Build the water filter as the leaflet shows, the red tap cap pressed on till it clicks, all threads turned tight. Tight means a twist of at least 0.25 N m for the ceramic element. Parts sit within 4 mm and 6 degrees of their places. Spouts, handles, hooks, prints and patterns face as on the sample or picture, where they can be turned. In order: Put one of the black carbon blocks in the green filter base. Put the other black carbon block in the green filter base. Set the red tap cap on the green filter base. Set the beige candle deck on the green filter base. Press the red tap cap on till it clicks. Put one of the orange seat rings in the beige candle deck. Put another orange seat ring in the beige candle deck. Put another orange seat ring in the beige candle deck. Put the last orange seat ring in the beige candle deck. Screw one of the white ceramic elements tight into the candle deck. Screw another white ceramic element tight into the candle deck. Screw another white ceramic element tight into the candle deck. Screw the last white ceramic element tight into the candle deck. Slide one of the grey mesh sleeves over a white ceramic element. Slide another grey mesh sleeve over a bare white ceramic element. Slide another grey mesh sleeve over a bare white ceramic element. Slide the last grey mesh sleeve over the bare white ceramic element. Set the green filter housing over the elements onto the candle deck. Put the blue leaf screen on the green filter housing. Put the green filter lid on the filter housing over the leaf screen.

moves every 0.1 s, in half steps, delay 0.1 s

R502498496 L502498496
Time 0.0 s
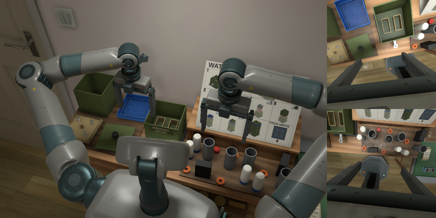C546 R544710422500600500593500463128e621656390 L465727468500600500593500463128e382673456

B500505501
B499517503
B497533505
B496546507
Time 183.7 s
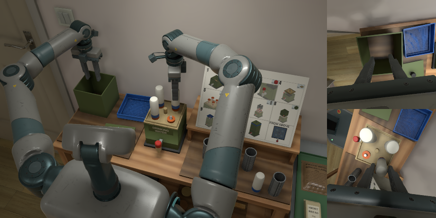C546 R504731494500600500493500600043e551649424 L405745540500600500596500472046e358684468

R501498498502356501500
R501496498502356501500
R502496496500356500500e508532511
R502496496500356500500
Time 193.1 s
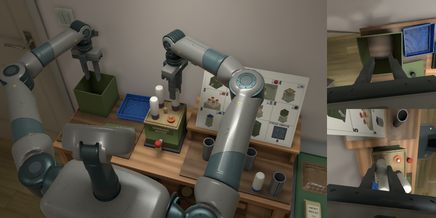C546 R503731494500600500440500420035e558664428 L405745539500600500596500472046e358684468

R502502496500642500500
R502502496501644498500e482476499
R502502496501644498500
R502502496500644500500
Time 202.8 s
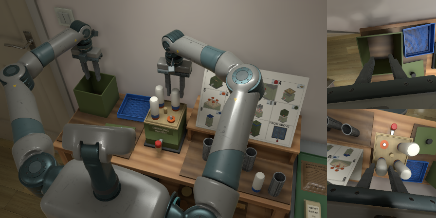C546 R503731494500600500402500518044e556659427 L405745540500600500596500472046e358684468

R502498496500352500500
R501498498502350501500
R500498496502350501500e503524506
R502500496500352500500
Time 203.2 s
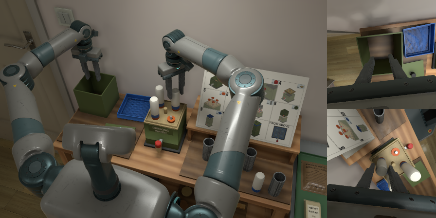C546 R504731494500600500419500441044e558664428 L405745540500600500596500472046e358684468

R500498496500352500500
R502498496500352500500
R499498497500352500500
R502498496500352500500
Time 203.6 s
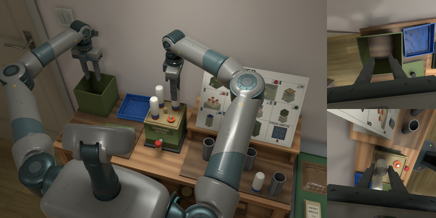C546 R503731494500600500487500401044e559667428 L405745540500600500596500472046e358684468

R502498496500352500500
R502500496500350500500
R502498496500360500489
R502498496500402500500
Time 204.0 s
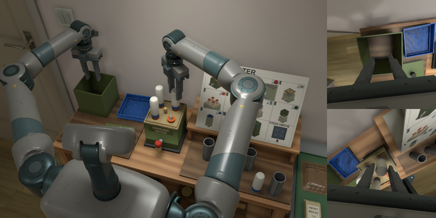C546 R504731494500600500563500422044e559670429 L405745540500600500596500472046e358684468

R500498496500458500500
R500498496500528500500e492494502
R500498496500584500500
R502500496500620500500
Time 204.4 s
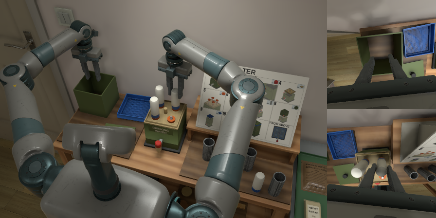C546 R504731494500600500586500449035e560672429 L405745540500600500596500472046e358684468

R501500498500636500500
R501500498500640500500
R501500498500642500500
R501500498500642500500e489480499
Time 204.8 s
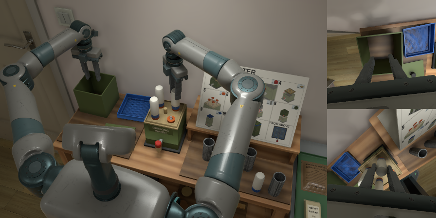C546 R504731494500600500535500406035e559669429 L405745540500600500596500472046e358684468

R502502496500644500500
R502502496500644500500
R502502496500644500500
R502502496500642500500
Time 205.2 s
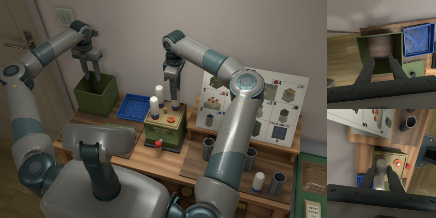C546 R503731494500600500459500409035e559665428 L405745540500600500596500472046e358684468

R502502496500642500500
R502502496500642500500
R502502496500644500500
R502502496500644500500
